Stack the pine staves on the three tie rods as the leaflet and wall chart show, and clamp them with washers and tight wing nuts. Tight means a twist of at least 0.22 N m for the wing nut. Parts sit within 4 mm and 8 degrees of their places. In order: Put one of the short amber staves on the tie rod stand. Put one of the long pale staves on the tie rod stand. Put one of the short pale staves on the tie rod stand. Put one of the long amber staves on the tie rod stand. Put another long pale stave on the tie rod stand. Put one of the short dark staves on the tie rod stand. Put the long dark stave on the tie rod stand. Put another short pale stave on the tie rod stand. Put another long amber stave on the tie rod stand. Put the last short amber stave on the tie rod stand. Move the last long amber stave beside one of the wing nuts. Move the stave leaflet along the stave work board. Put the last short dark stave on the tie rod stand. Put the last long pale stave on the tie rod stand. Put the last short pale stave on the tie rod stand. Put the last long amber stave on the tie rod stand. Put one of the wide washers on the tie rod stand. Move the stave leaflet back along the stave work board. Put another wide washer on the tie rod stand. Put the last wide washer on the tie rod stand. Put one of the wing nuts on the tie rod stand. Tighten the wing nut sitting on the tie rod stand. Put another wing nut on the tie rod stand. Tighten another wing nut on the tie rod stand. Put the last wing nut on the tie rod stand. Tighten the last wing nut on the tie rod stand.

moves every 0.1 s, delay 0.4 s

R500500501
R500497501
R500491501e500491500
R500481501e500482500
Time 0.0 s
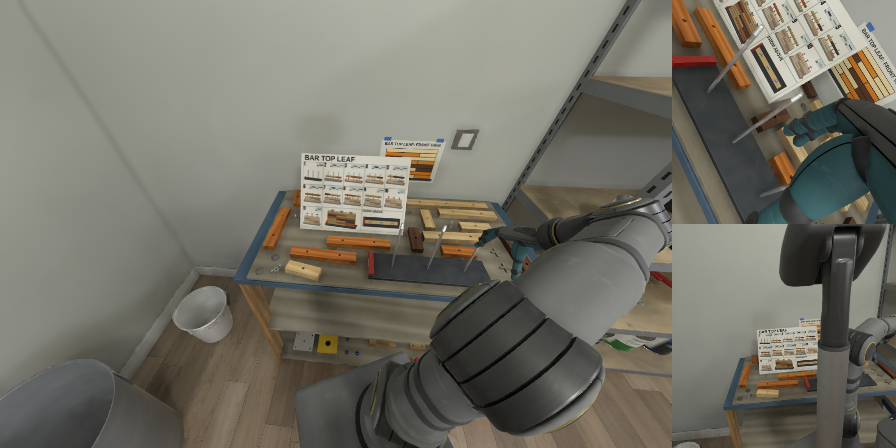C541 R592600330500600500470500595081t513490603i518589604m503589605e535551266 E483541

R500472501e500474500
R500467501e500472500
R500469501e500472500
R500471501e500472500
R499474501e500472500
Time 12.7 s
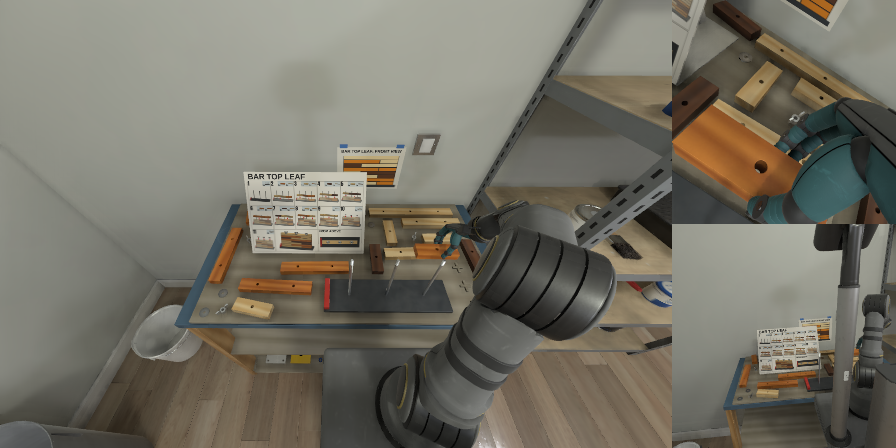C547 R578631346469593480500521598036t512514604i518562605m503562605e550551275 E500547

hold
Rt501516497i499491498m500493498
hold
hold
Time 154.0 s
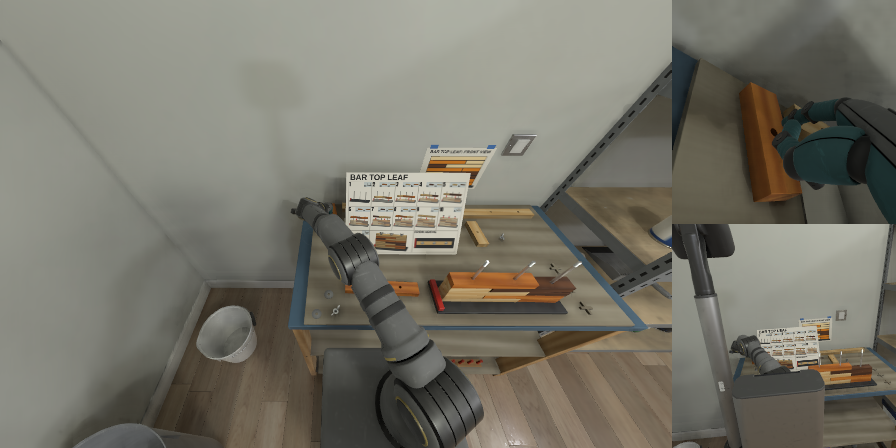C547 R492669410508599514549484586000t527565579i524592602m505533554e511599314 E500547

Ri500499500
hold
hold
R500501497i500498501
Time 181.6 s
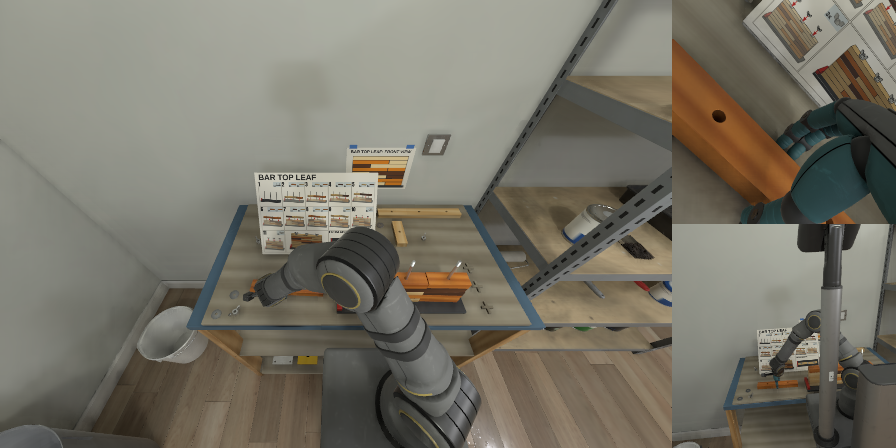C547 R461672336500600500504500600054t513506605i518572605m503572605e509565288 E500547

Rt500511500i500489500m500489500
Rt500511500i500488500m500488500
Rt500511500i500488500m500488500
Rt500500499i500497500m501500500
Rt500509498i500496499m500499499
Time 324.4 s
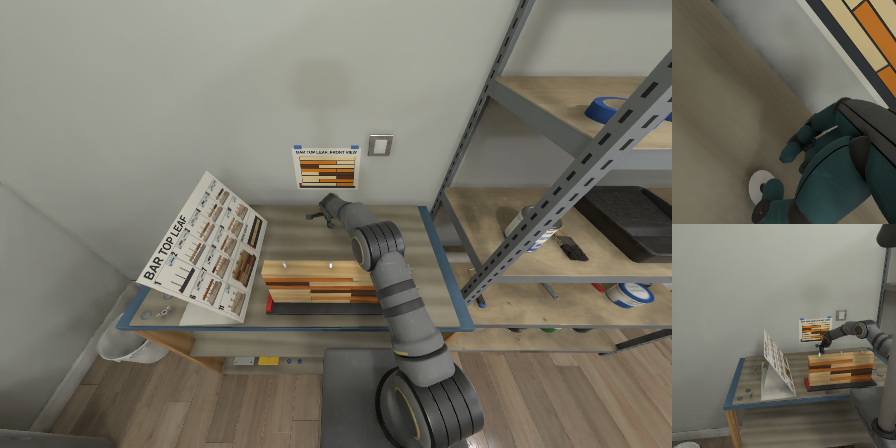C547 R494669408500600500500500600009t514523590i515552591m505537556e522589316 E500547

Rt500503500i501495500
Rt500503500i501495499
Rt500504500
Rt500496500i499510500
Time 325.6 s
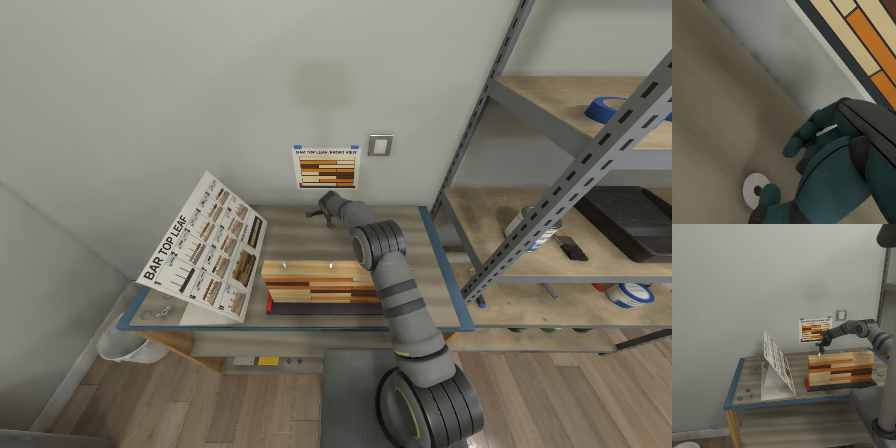C547 R494667408500600500500500600020t514516591i514561591m505537562e523588315 E500547

hold
R504508500
R506517500
R507524500
R505524500
R503518500
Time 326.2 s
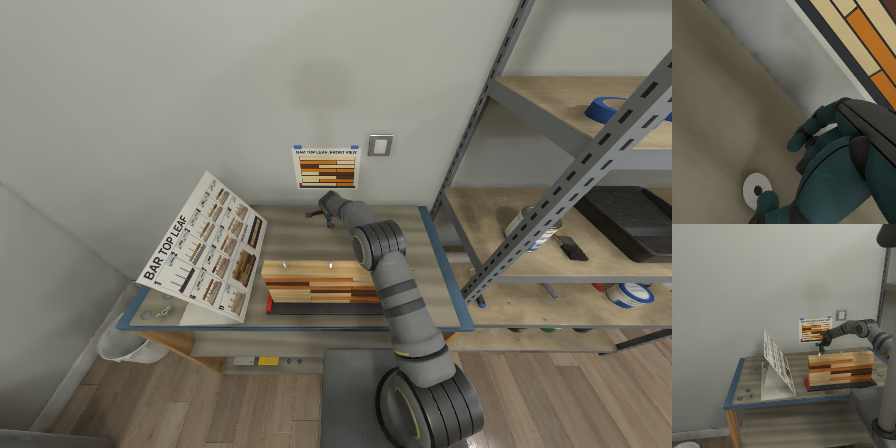C547 R494668408500600500500500600025t514513590i513566591m505537562e523588315 E500547

R502513499
R501507500
hold
hold
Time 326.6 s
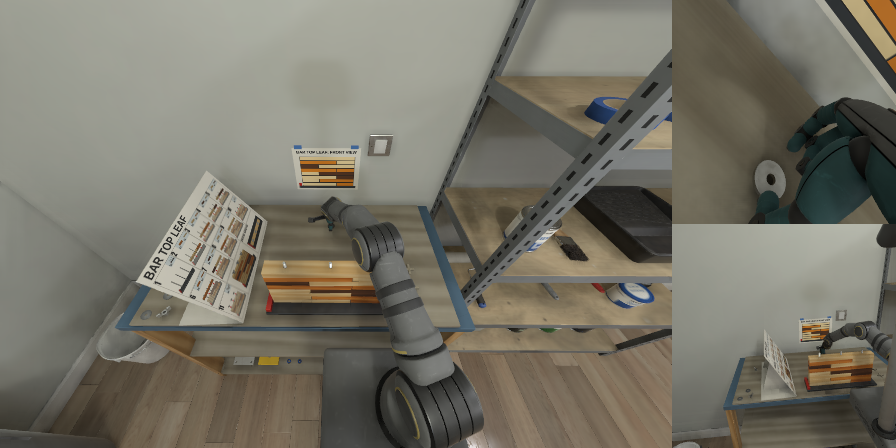C547 R496675408500600500500500600025t514513590i513566591m505537562e522592317 E500547

hold
Rt500505500i500495500
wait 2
Ri500495500
hold
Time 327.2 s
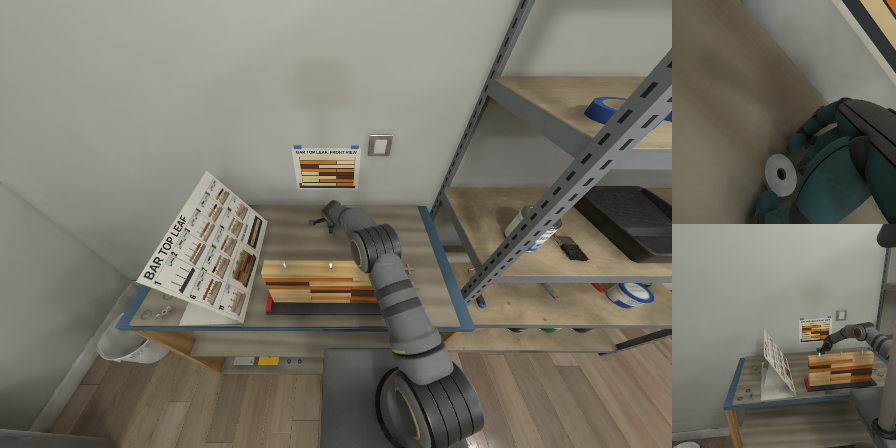C547 R496677408500600500500500600025t514513590i513566591m505537562e522593317 E500547

Rt500501500i500496501
Rt500503500i500496501
Rt501503500i501496501
Rt500501500i500499500
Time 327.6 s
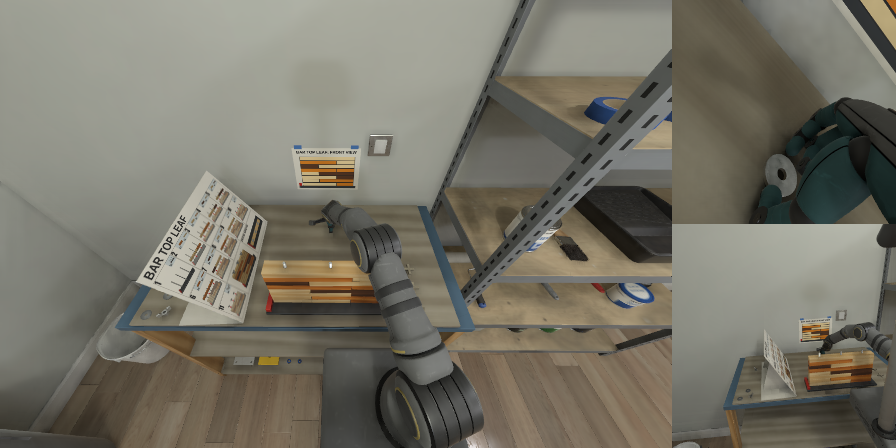C547 R496677408500600500500500600017t514518591i514560591m505537562e522593317 E500547

Rt500501499i500498499m500500499
Rm500500497
Rt500503499i500496499
Rm500500497
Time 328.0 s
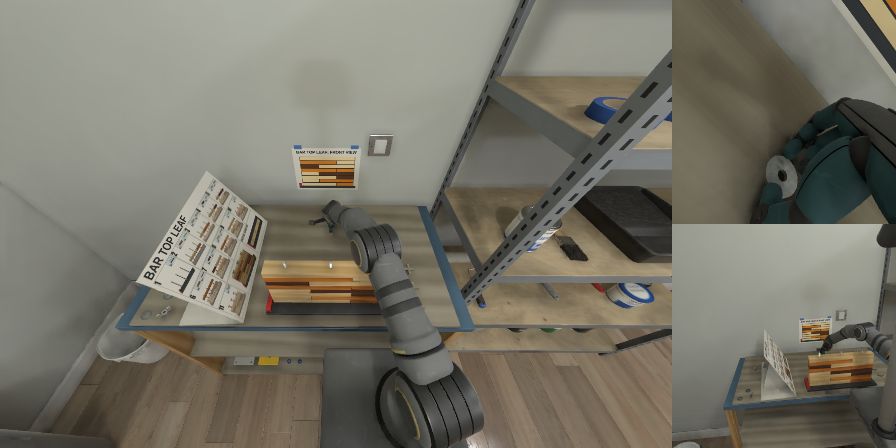C547 R496677409500600500500500600015t514520591i514557592m505537562e522593317 E500547

Rm500500497
hold
hold
hold
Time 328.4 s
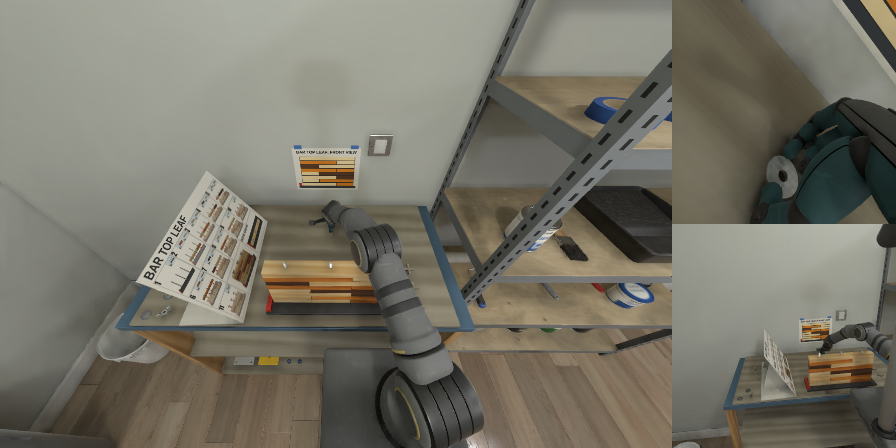C547 R496677408500600500500500600015t514520591i514557591m505537560e522593317 E500547

R501499500
R501498500
R501495500
R501492500
R500489500
R500487500
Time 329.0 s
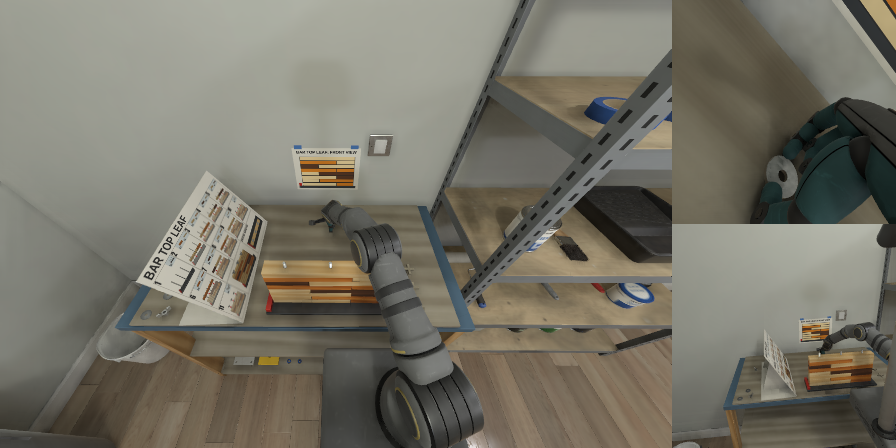C547 R496677408500600500500500600014t514520591i514557592m505537557e522593317 E500547

R500485500
R501484500
R501483500
R501483500
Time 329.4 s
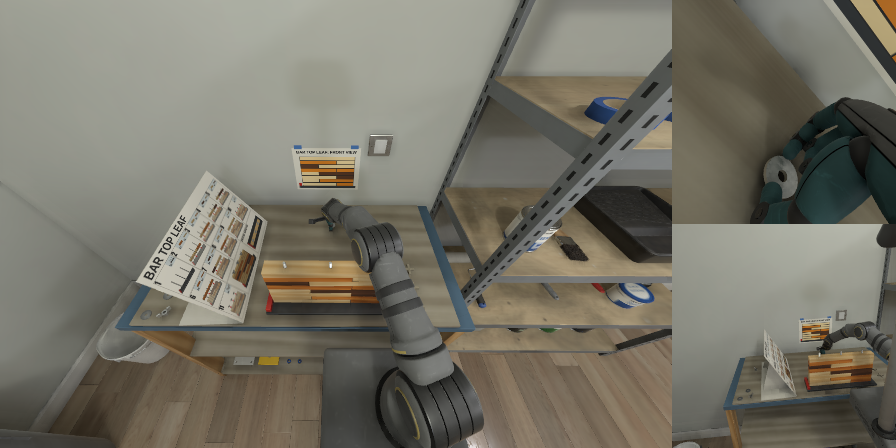C547 R496674408500600500500500600014t514520591i514557592m505537557e522591316 E500547

R501487500
hold
hold
hold
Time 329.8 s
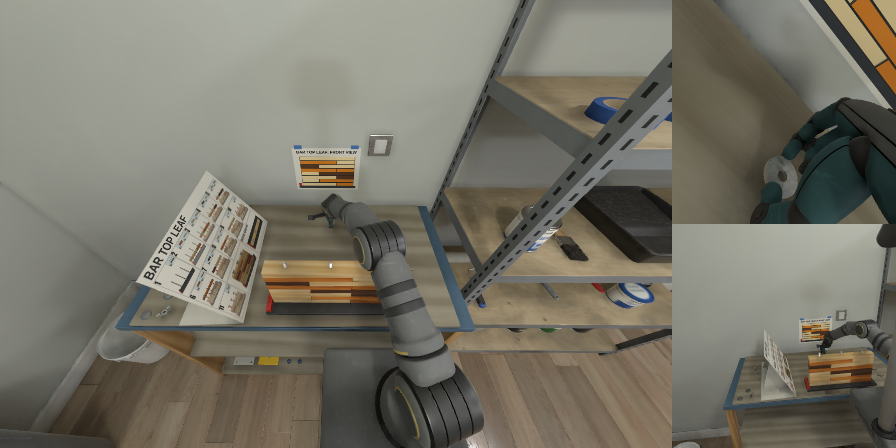C547 R496669408500600500500500600014t514520591i514557592m505537557e523588316 E500547

hold
R498491491
R495482481
R490472467
R487468457
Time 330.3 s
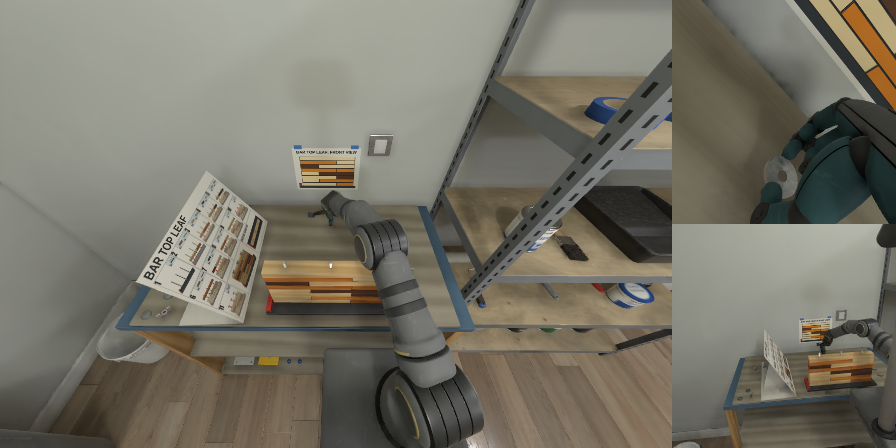C547 R496667408500600500500500600014t514520591i514557592m505537557e523588315 E500547

R486466450
R485465447
R485465445
R485465445
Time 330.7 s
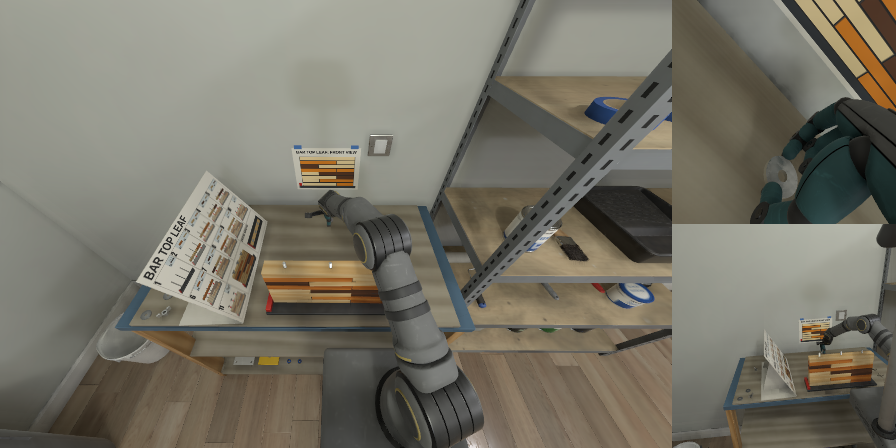C547 R493661402500600500500500600014t514520591i514557592m505537557e522581311 E500547

R485466445
R484466446
R484465446500501500500
R484465446
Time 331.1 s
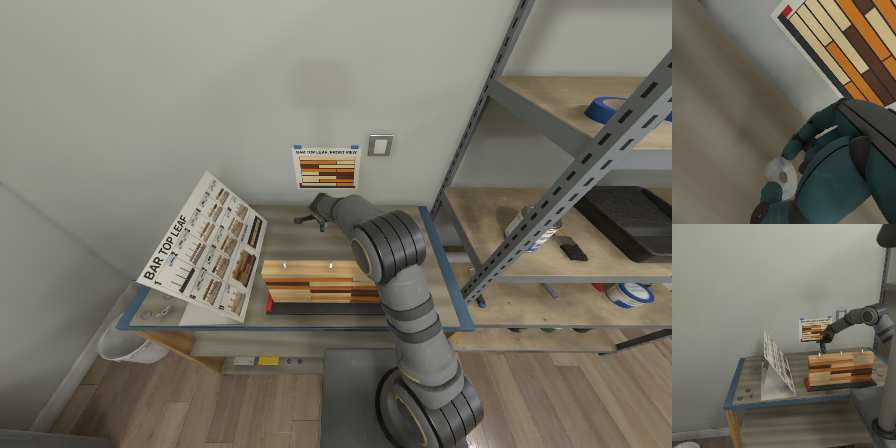C547 R488650384500600501500499600014t514520591i514556592m505537557e520566298 E500547

R485465446
R485465446
R485465446
R484465446
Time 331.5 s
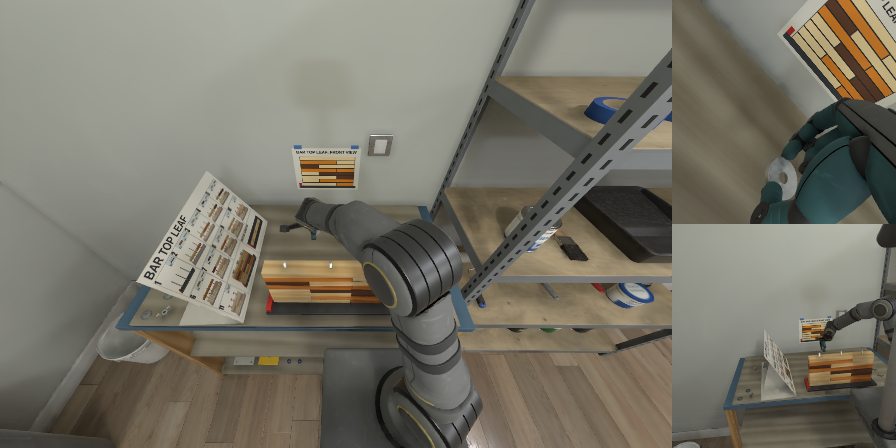C547 R483639367499600501500499600014t514520591i514556592m505537557e523556283 E500547

R484468445
R484472446
R487485453
R490498464
